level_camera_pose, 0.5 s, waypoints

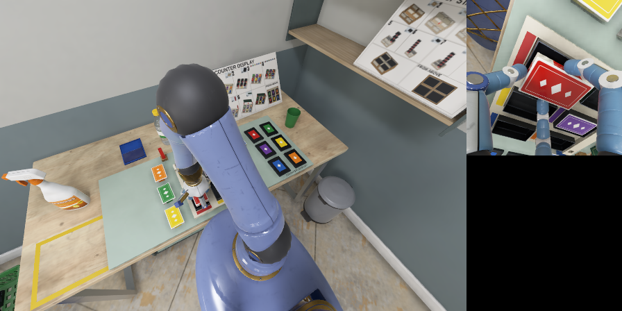R -135 711 312, 0 100 0, -46 0 89, 56, tips 0 -33 145, 34 16 146, -34 17 146. Base. Camera 780, 0 81 59, 100 0 0
R466678328500600500454500589056t500500500i500500500m500500500 B500500500

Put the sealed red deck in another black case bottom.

R465679327500600500454500589042i493499498m507499498
